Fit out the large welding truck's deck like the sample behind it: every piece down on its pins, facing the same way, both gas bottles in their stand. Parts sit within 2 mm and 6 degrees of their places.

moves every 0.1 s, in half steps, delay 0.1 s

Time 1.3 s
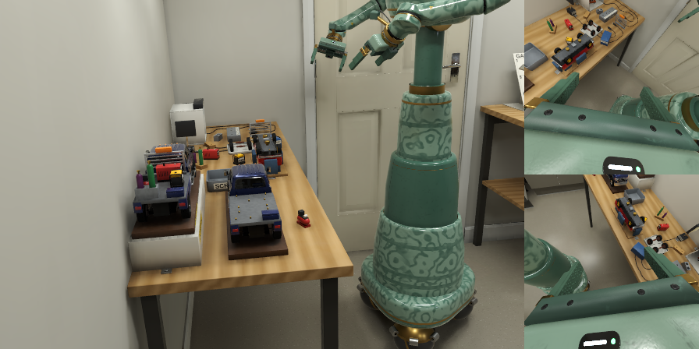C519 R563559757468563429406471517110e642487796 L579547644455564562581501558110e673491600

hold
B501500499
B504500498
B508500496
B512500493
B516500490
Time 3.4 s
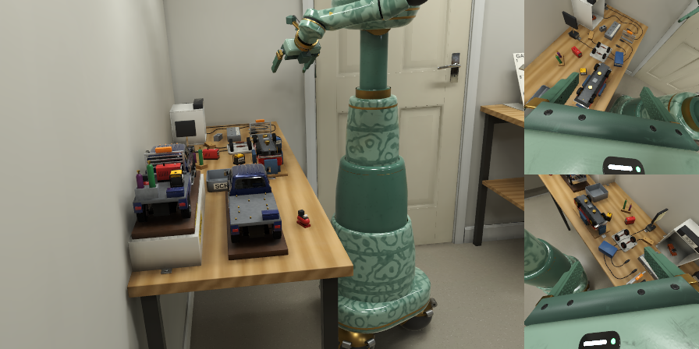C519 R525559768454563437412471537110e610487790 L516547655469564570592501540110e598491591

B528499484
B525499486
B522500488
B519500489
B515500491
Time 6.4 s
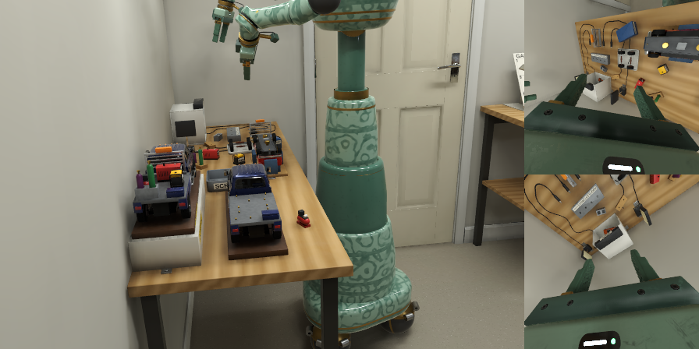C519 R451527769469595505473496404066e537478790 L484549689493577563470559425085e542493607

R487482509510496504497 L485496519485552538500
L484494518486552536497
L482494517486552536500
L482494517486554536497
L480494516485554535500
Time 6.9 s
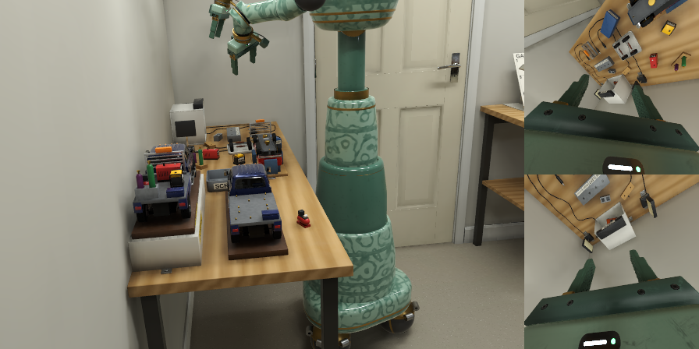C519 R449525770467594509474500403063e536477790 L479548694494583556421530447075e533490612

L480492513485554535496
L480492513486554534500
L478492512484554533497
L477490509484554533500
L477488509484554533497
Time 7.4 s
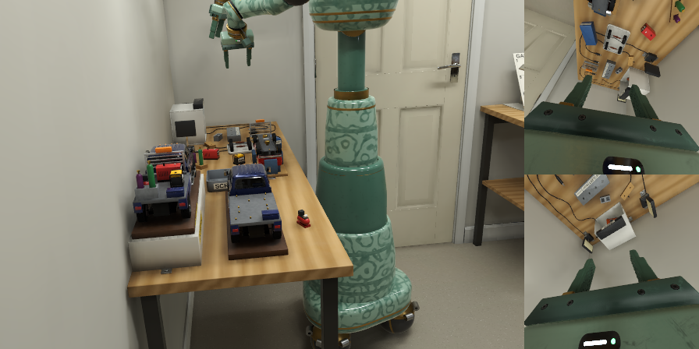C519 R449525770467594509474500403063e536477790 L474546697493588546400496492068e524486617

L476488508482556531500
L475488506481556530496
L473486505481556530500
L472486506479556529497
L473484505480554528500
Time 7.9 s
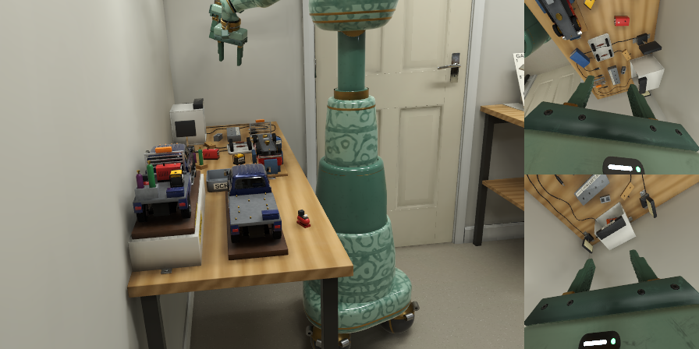C519 R449525770467594509474500403063e536477790 L467542699488593535415472545058e516480622

L472482503478554527497
L470482502477556526500
L468480501477556526500
L468478499475556524500
L468476499473556523497
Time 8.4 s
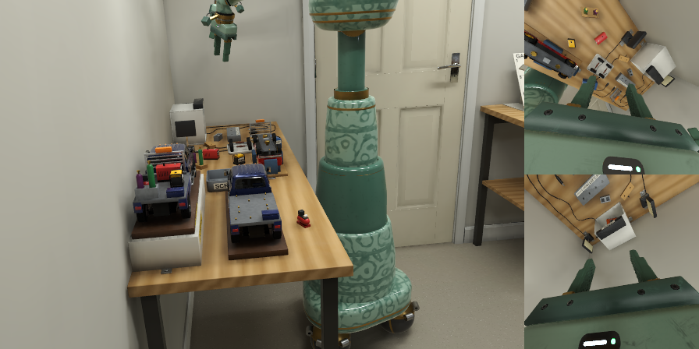C519 R449525770467594509474500403063e536477790 L458537700480595522458471586055e509473627

L468474499473554523500
L467472500472554522500
L466472497470552521500
L467474496471548520500
L476478497477536514500
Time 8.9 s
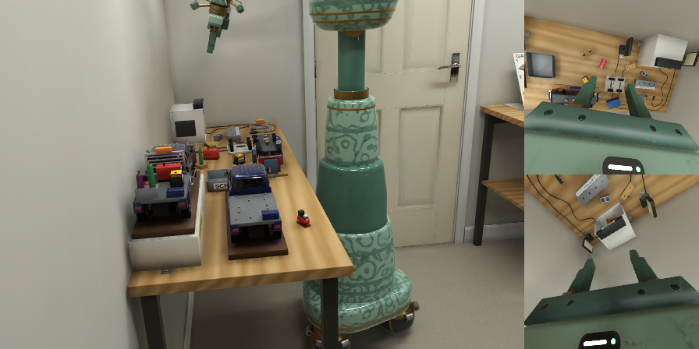C519 R449525770467594509474500403063e536477790 L449531700468594510509493599052e504466633

L485486498486522508500
L494492498495510504500
hold
L500498500500500500500
hold
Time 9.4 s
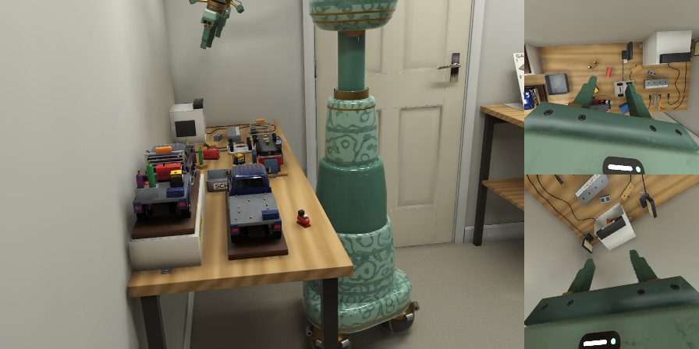C519 R449525770467594509474500403063e536477790 L447529699465594507519500598052e503464634

L502500501
hold
hold
R502500501 L501500498
R502506501e502510497 L501506498e503510499
R500514500e500518496 L500514500e502518501
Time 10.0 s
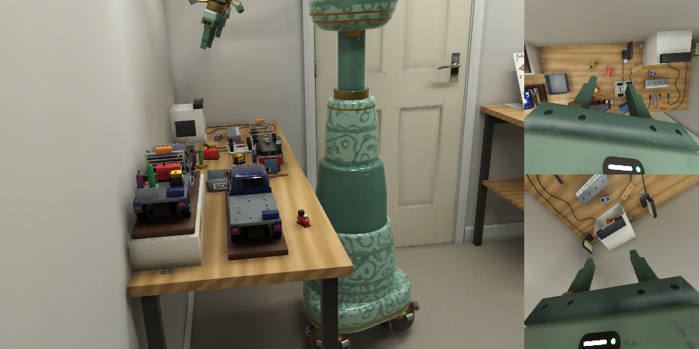C519 R449526770467594509474500403063e536478789 L447529699465594507519500598052e503465634

R501520498e500526496 L502520501e500524500
R501526498e501532498 L500526500e500530500
R501534498e501538498 L501532498e501538498
R500540500e501542498 L502540501e502544501
R502546501e502546497 L502546501e503546502
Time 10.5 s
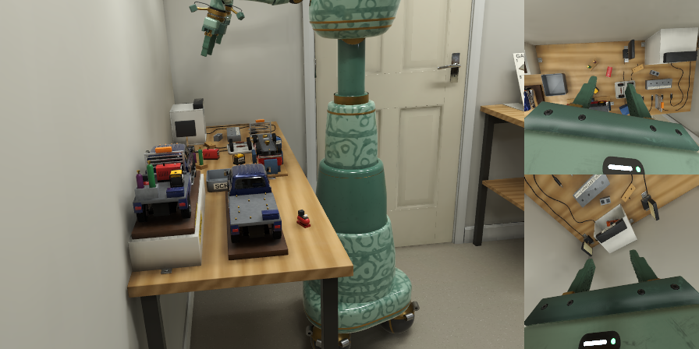C519 R449534770467594509474500403063e536487789 L447538699465594507519500598052e503474634

R502552501e502546497 L502552501e503548502
R500548500e502546497 L501548498e502546501
R500544500e501544498 L501544498e502544501
R501540498e501542498 L501540498e500542500
R503540499e501542498 L500540500e500542500
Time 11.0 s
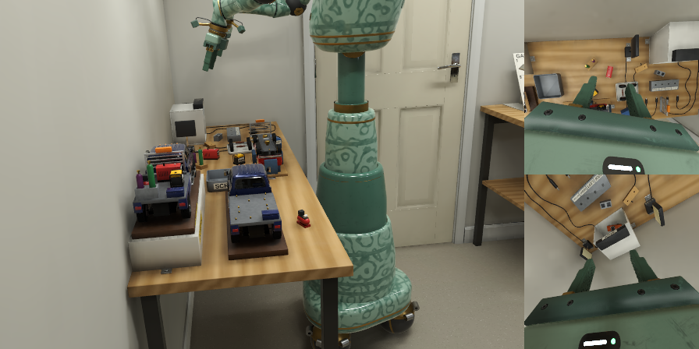C519 R449547770467594509474500403063e536499788 L447551699466594507519500598052e504486634

R500540500e501542498 L500540500e500542500
R500538500e500542500 L500538500e500542500
R500540500e500542500 L500540500e500544500
R501538498e500544500 L501538498e498542499
R501542498e501544498 L501542498e500544500
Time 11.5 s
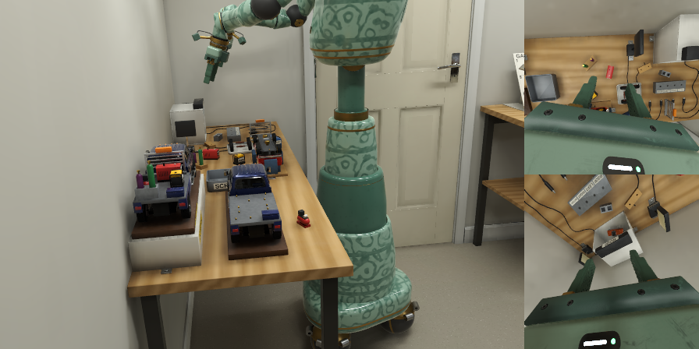C519 R449558770467594509474500403063e536511788 L447562699466594507519500598052e504498634

R501540498e501542498 L500540500e500542500
R502538501e500542500 L502538501e500542500
R502542501e500544500 L502542501e500542500
R500542500e500544500 L501542498e500544500
R501540498e498544499 L500540500e498544499
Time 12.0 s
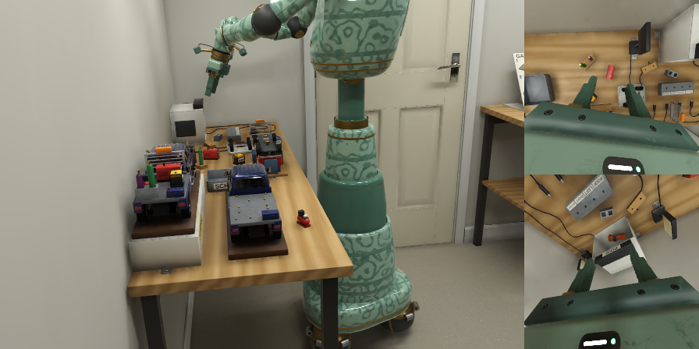C519 R449570770467594509474500403063e536522787 L447573699465594507519500598052e504510634

R500540500e500544500 L500542500e498544499
R500542500e500544500 L502542501e498544499
R500540500e500544500 L503540499e499544497
R503540499e500544500 L501540498e498544499
R503540499e500544500 L500540500e498544499
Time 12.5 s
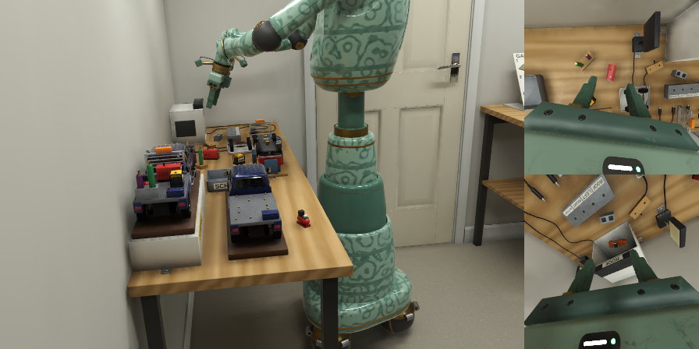C519 R449581770467594509474500403063e536534787 L447584699465594507519500598052e503521634

R500542500e500544500 L502542501e498544499
R500540500e498544499 L502540501e497544498
R500540500e498544499 L501540498e497544498
R501542498e500544500 L501540498e497544498
R503542499e500544500 L500540500e497544498
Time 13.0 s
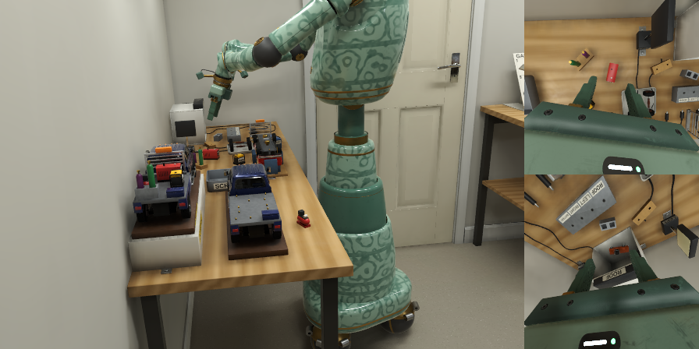C519 R449592770467594509474500403063e536546787 L447596699465594507519500598052e503533633

R502540501e499544502 L500540500e497544498
R500540500e499544502 L500540500e497544498
R500540500e498544499 L500542500e497544498
R502540501e500544500 L501540498e497544498
R500538500e499542502 L501538498e495544497
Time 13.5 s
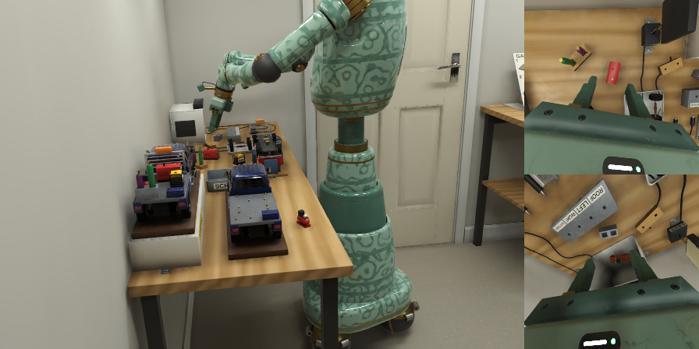C519 R449604770467594509474500403063e536558787 L447607699465594507519500598052e502545633

R501538498e497544501 L500538500e495544497
R501540498e497546501 L500540500e495546497
R500536500e499546502 L500536500e493544496
R500530500e496544502 L500530500e492542495
R502524501e497538501 L502524501e493536496
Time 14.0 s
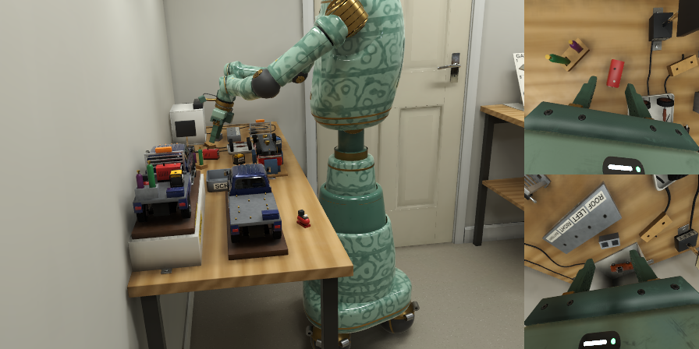C519 R449614770467594509474500403063e536570788 L447617699465594507519500598052e500557631

R500516500e500526500 L502516501e497524498
R501508498e498512499 L503508499e498512499
R501502498e500504500
hold
L500502500
hold
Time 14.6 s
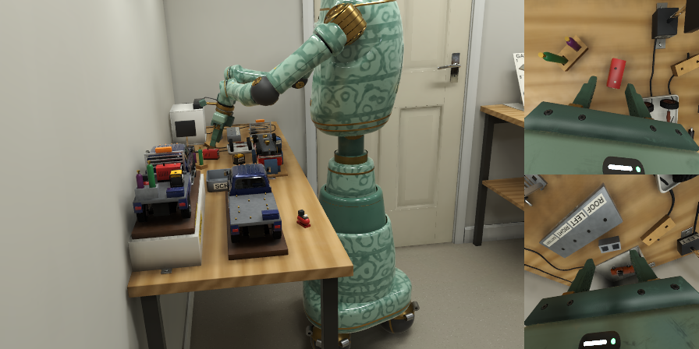C519 R449616770467594509474500403063e535574788 L447619699465594507519500598052e499561631

hold
R498512503
R494524506500502500500 L502502501500500500494
R487540509500504500500 L496510507
R482552510500504500500 L488522511500500500495
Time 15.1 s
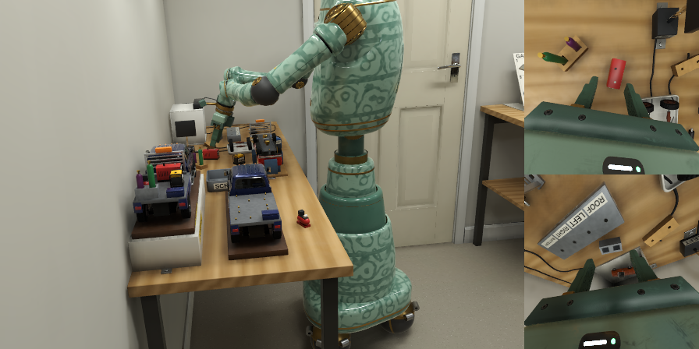C519 R448619771467594509473500404063e535574787 L447619700465594507519500598046e500561632

R480556509500504500500 L483536513
R481552507500502500496 L479548510499498502500
R486540503 L484544506
R491528504501500503497 L489532502500500500496
R496518502 L494518501
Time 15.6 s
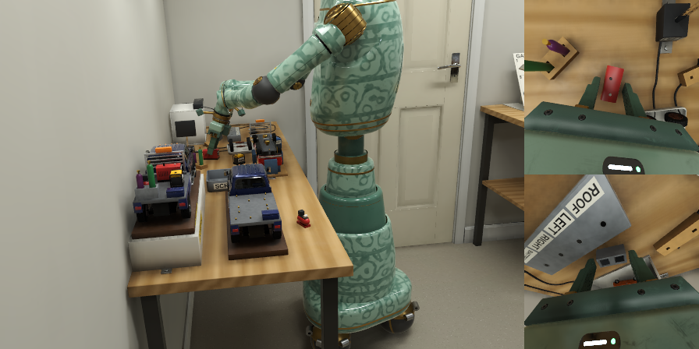C519 R444632773468594510471500404058e532574783 L443630702465594506518500598037e501561640

R500508500500500500500 L497510501
R500502500
L500500500
R500500500
R500500500500500500487 L500498500502500501487
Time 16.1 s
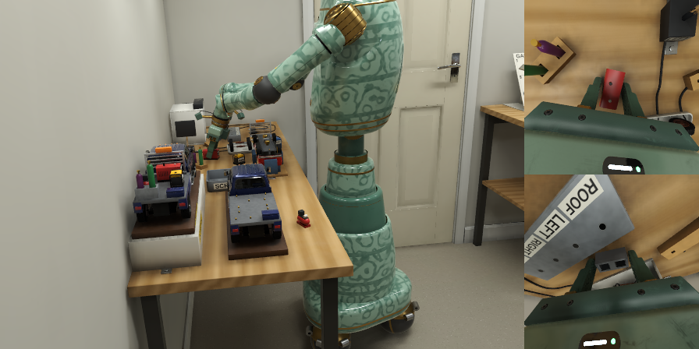C519 R443634773467594510471500404058e531574783 L442632702466594506519500598037e501561641

hold
L500500500500500500500
hold
R503498499500500500494 L500500500500500500495
hold
